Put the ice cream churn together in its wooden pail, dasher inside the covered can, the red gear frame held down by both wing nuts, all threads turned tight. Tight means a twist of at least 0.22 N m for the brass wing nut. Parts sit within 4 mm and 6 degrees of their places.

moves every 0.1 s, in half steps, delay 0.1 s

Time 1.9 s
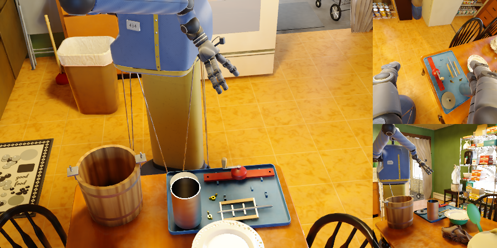C539 R524752627555573460463478410152t500408677i515590678m485590678e399646599

R502498502
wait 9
B499503501
B498511504
B495521508
R510502502 B493531512
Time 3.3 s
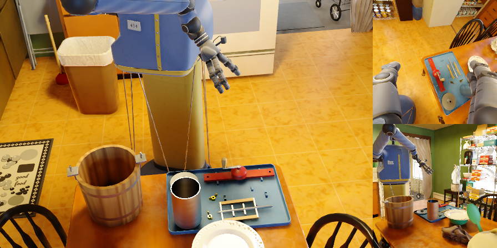C539 R527752627556573460463479409152t500408677i515590678m485590678e402646599

B490541516
B488549518
B487555521
B486560523
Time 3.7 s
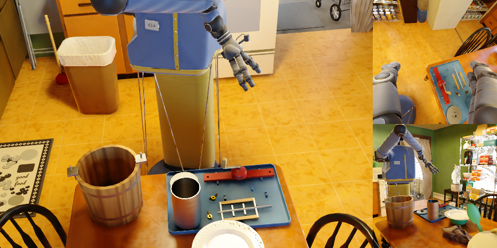C539 R553753631557573463468478408152t500408677i515590678m485590678e426647597

B485563524
B484564524
B485563524
B486559522
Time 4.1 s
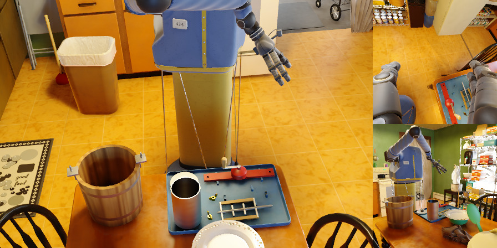C539 R587753639560573467475478406152t500408677i515590678m485590678e462646596

B487553520
B489546518
B491539515
B493529511
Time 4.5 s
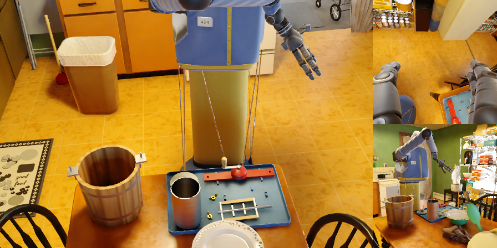C539 R615753647561573471480478404152t500408677i515590678m485590678e494646597

B496519507
hold
hold
hold
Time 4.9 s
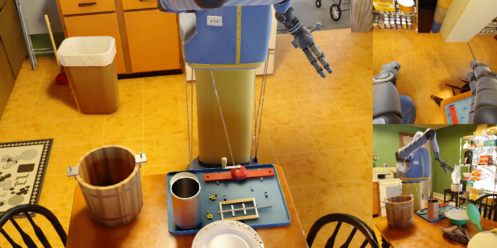C539 R623753650562573472482478404152t500408677i515590678m485590678e506646598

hold
hold
R504500503 E498500
R502498502 E481500
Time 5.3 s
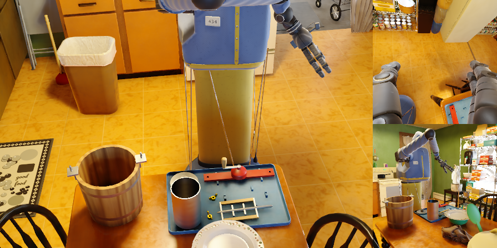C539 R623752650562573472482478404152t500408677i515590678m485590678e506646598

E452500
E420500
E400500
E399500
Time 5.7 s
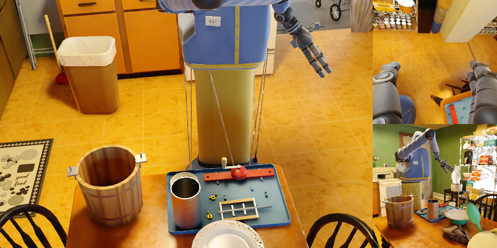C539 R622752650562573472482478404152t500408677i515590678m485590678e506646598

E420500
hold
hold
hold
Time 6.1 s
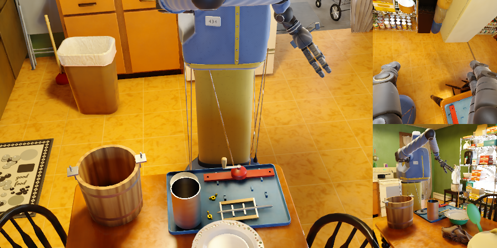C539 R622752650562573472482478404152t500408677i515590678m485590678e506646598

hold
hold
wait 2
R497504497506508500500
R491510488516518496500t500504500i500496500m500496500
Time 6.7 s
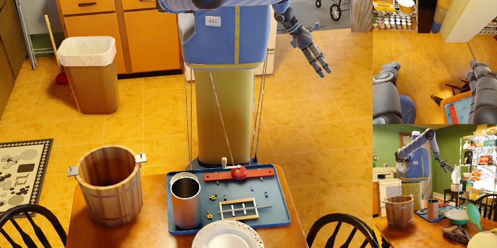C539 R622752650562573472482478404152t500408677i515590678m485590678e506646598

R485520476531532492500t500512500i500488500m500488500
R478530464545546489500
R471538451556560490500t500510499i500490499m500490499
R467542446564570489500t500508499i500490499m500490499
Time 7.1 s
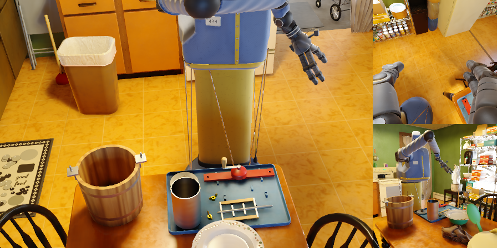C539 R619757644559576474459501409139t500418677i515580679m485580679e499654592

R467544446564576489500t500507500i500489500m500489500
R467546446563576491500t500506500i500488500m500488500
R468546448562578494500t500506500i500487500m500487500
R469546446560580495500t500507500i500488500m500488500e433572480
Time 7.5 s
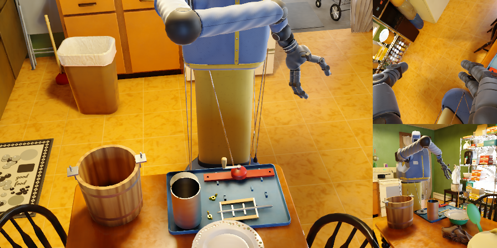C539 R611767632554582481421541454117t500427677i515567678m485567678e483671584

R468546444558580495500t500508500i500488500m500488500e435568486
R468546444557580498500t500508500i500488500m500488500
R466546444556584500500t500509500i500488496m500488496
R467544446553584504500t500509500i500488491m500488491
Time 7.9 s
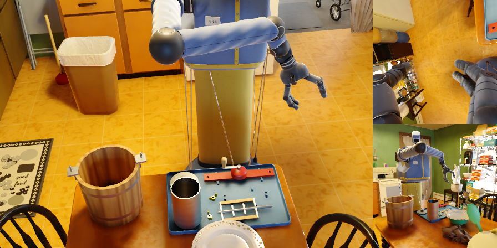C539 R604778620548587489417549528094t500436677i515552678m485552678e469687581

R469546446551586504500t500510500i500487484m500487484
R471546445549586505500t500510500i500488486m500488486
R468548444550588507500t500511494i500489491m500489491
R468546444547588510500t500512489i500490497m500490497e471552502
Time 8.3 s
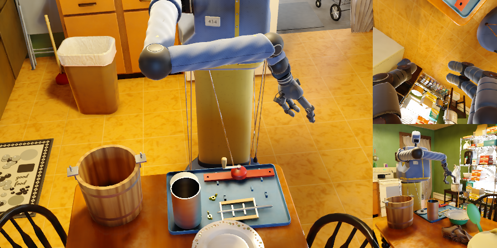C539 R596788608541591496455524586065t500448677i515535663m485535663e459700580

R468546444545588511500t500512484i500494499m500494499e480544503
R468546444542590514500t500512487i500495500m500495500
R469548446540590515500t500510492i500495500m500495500e484540504
R469544446539590517500t500507497e490506502
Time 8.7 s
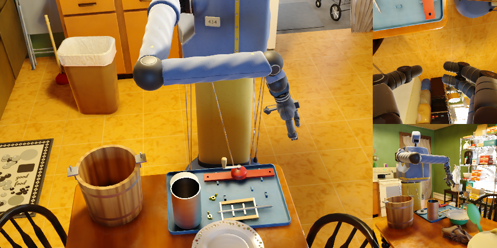C539 R588799596533594504520489597040t500464661i515526660m485526660e454711581

R469548446537592518500t500505500e500496500
R471546445534592521500t500505501e502486499
R468548444532592522500t500503500e510496498
R468546444531592525500t500506498i500497498m500497498e513494500
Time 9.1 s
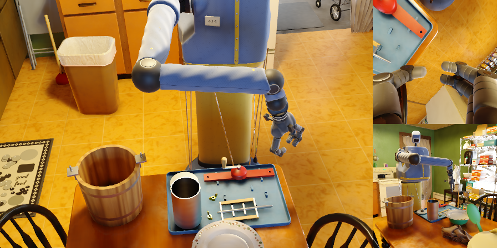C539 R581810584525596511578473556028t500472659i515522660m485522660e453711581

R468542444529592525500t500501500i500499500m500499500e517482500
R467548446528594528500t500504499i500496499m500496499e523494498
R468544444524592529500t500501501i500501501m500501501e533492496
R467550446523592532500e534508500
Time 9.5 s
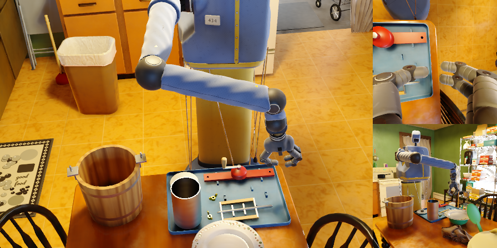C539 R573820571517597518598485486022t500476658i515520659m485520659e457709581

R468542444519592533500e542500499
R468550448517592534500e549498499
R471548445515590535500e556506500
R472550449513586536500e561520503
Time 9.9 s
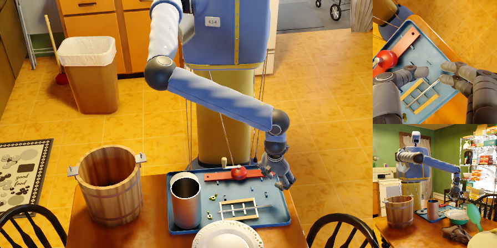C539 R565831559508596526566514426022t500477659i515521660m485521660e465709580

R476552460509570531500e557526504
R482550470504550522500e544528505
R489540483501530515500e534534504
R496528495500514506500e524528502
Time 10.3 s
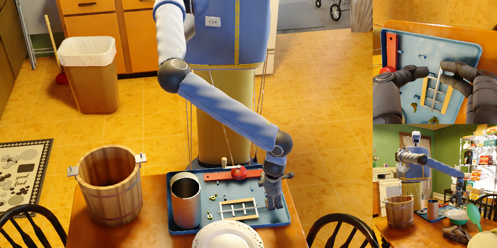C539 R559842549502595531514530406022t500477659i515521660m485521660e476714581

Re510514503
R503500501
hold
hold
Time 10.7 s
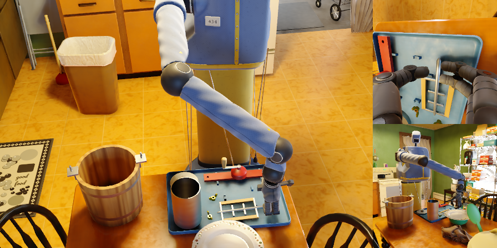C539 R559846548502595531508531405022t500477659i515521660m485521660e477717581

R501498502
hold
R503496503
hold
hold
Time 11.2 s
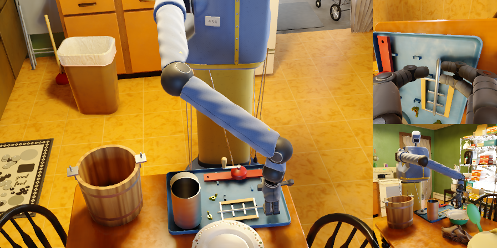C539 R559846549502595531508531405022t500477659i515521660m485521660e477717581

hold
R501504502504500500500
R501512502510500498500
R502524499514500497500
R502532499514500497500
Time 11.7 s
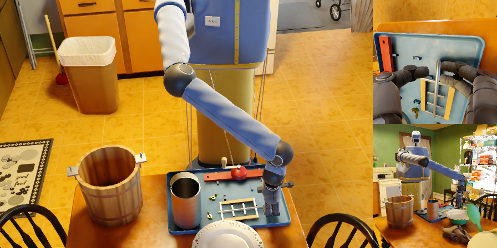C539 R559848549503593536508535407022t500477659i515521660m485521660e480719582

R500534500508500499500
R501528502
R501520504500500500500
R501512504
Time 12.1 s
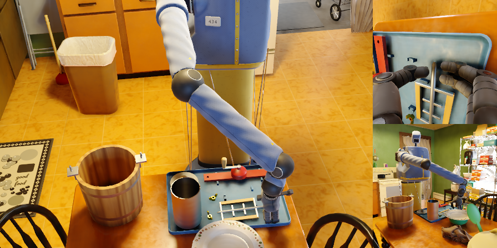C539 R559855548504591541509541409022t500477659i515521660m485520660e486725583

R501510504m500502501
R500508504
Rm500504502
Rm500504503
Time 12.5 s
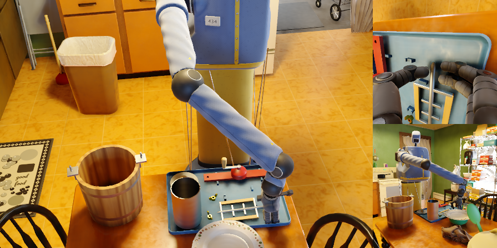C539 R559855548504592540509539408021t500477659i515521660m485519658e486726583

Rt500505500i500496500m500500502
R500502506i500495500m500498502
R500498506t500505500i500495500m500498502
R500498506t500504500i500495500m500497501
Rt500504500i500495500m500496500
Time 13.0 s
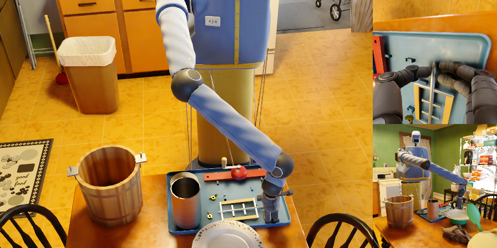C539 R559855548504592540509539408013t500481659i515517660m485517660e486726583

R501498504t500499500i500495500m500495500
Ri500495500m500495500
Ri500501500m500495501
Rt500504498i500499499m500499499
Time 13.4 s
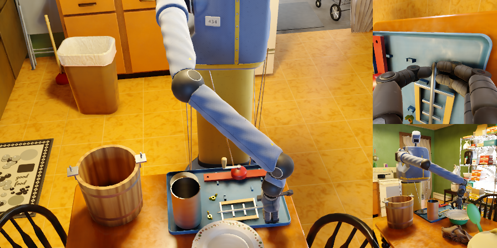C539 R559855548504591541509540409008t500482659i515512660m485512660e486726583

Rt500512494i500494496m500496496
R501496504t500517490i500488493m500491493
Rt500514492m500490494
R501496502t500515491i500486493m500488493
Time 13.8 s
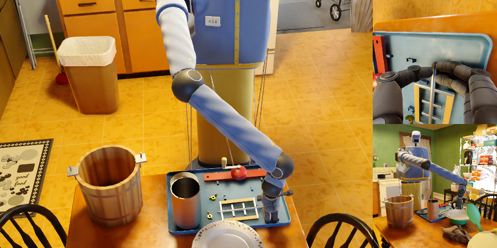C539 R559855548504591541509540409005t500485658i515512660m485512659e486726583

Rt500516491m500487493
hold
Ri500486492
hold
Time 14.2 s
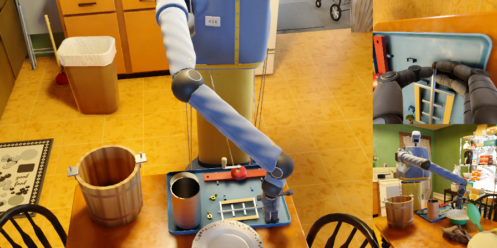C539 R559855548504591541509541409004t500485659i515512660m485512660e486726583

R501496502
R499492503499500498500
R499484503499500492500
R497474503501500487500
R492460501503500480500
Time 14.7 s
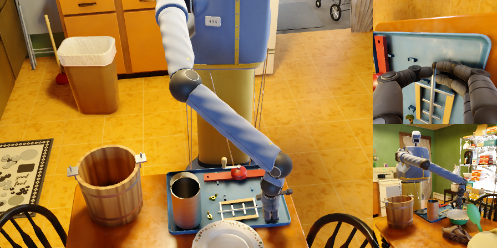C539 R559854548506591541510540409004t500485659i515512660m485512660e482725583

R487448500502500471500e405488493
R479438501502500465500e380490498
R473432502504500460500e372500506
R468430499505500457500e373510514
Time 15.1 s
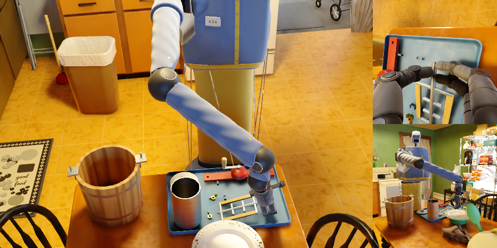C539 R557844548523588542518538409004t500485659i515511660m485511660e462722582

R465434498505500456500e377516521
R459436498505500456500
R455438500505500456500
R457436499504502460500
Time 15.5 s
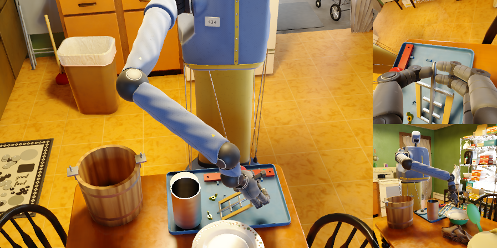C539 R550829548549575544529533410004t500485659i515511660m485511660e434724586

R457432499504502464500
R461424500502506471500
R466418500502510478500e422508536
R468410499500516483500e415502541
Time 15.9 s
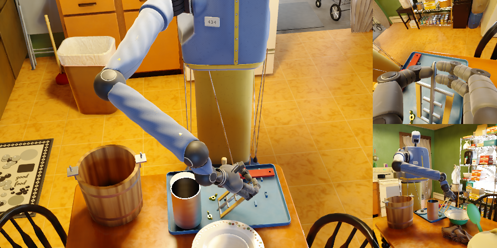C539 R541814547568560543535525410004t500485659i515511660m485511660e413728594

R468402501500522487500e408502550
R466398500498526488500
R463398499498530488500
R461402500498532488500
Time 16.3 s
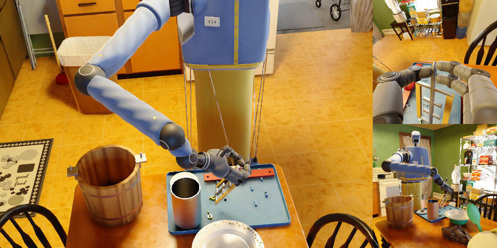C539 R534794546579553531523521405004t500485659i515511660m485511660e392729605

R461406500498532488500e414516573
R460418500495534487500e414514579
R457428499492538486500
R453444501492540486500
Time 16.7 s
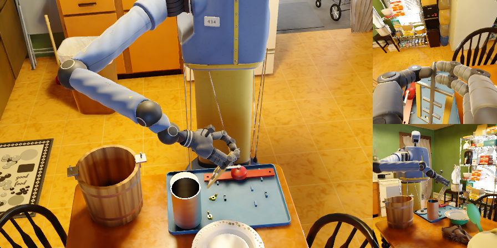C539 R525774545588547508500517401004t500485659i515511660m485511660e373732620

R451458499492544484500
R451470499490546485500
R449478500488546485500
R449482500486546486500e447522591
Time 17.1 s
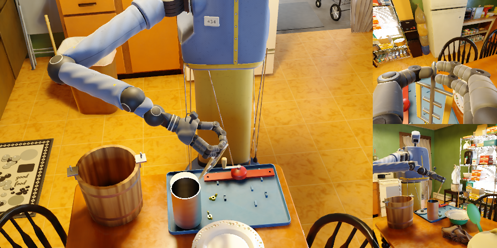C539 R514765544590537477470512405004t500485659i515511660m485511660e358738640

R451486499487546488500e456518581
R452484497487548488500e465522573
R454486498485546489500e475526563
R454488498484546491500
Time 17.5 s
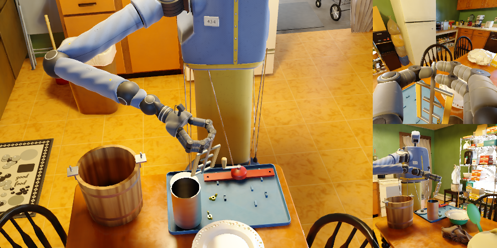C539 R502761542579526444441507420004t500485659i515511660m485511660e348742657

R452490497485548493500
R452492497483548494500
R456496495481546494500
R458502497483544496500
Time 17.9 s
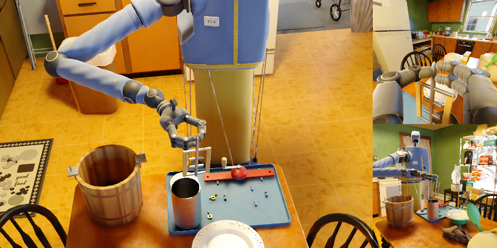C539 R491758541556514419417503444004t500485659i515511660m485511660e346749666

R463506497486542497500e535582508
R469512497486536497500e539582502
R478514498489528498500e540574500
R487514499494518500500e533556503
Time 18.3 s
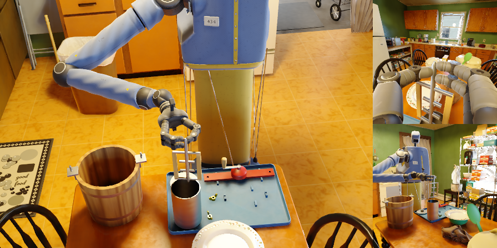C539 R481758539531504405405501469004t500485659i515511660m485511660e352764668

R496510500496512501500e522538502
Re513520500
hold
hold
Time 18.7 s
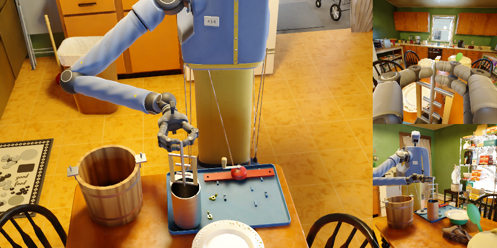C539 R478761539523501403403500477004t500485659i515511660m485511660e356772668

hold
hold
hold
R505496502
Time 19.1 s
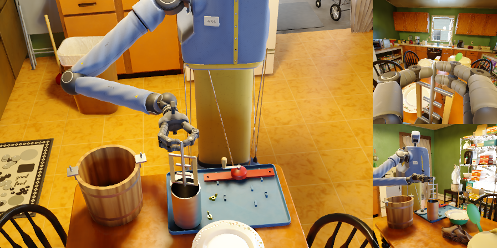C539 R478761539522501403403500478004t500485659i515511660m485511660e357772668

hold
R505496502
hold
hold
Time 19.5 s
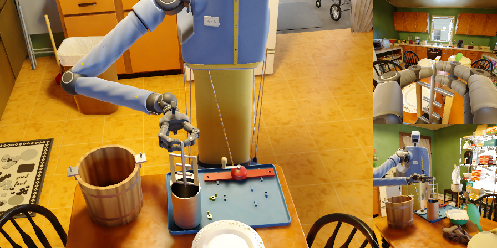C539 R479761539522501403403500478004t500485659i515511660m485511660e357773668

hold
R510502503500500504500
R516508503502500510500
R520514503503500514500
R522518502502500516500
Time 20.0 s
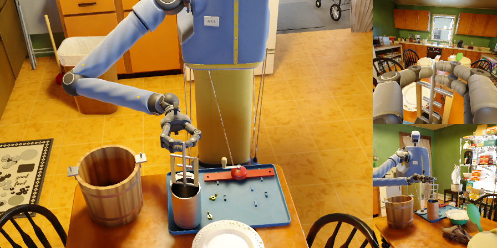C539 R481762539522503403403495478004t500485659i515511660m485511660e358774667

R518518502502500512500
R511514502
R509510501
R509508501
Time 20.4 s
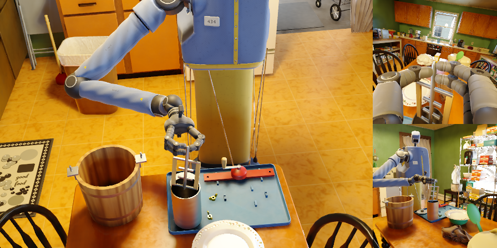C539 R483767539522506403403489477004t500485659i515511660m485511660e361776665

R507510502
R503514503499500498500e496498506
R493516505498500494500
R483518506498500490500
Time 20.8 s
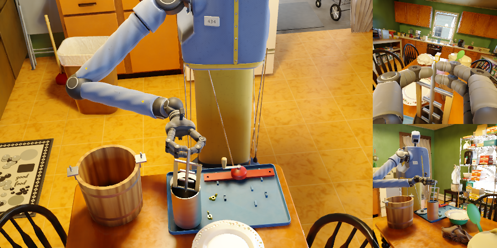C539 R484770538522505403403490477004t500485659i515511660m485511660e362778665

R478522508497500486500
R478526508495500487500
R488544507497500493500
R495564504499500496500e503516518
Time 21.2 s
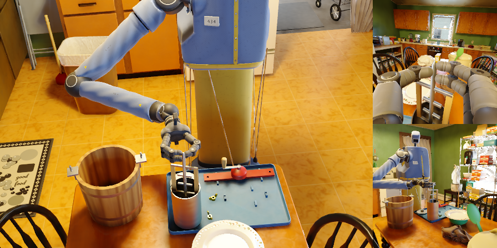C539 R479776540523501403403499477004t500485659i515511660m485511660e360778671

R501580502e508522516
R500582500e513526517
R503582503e515528516
R503578503e516526513
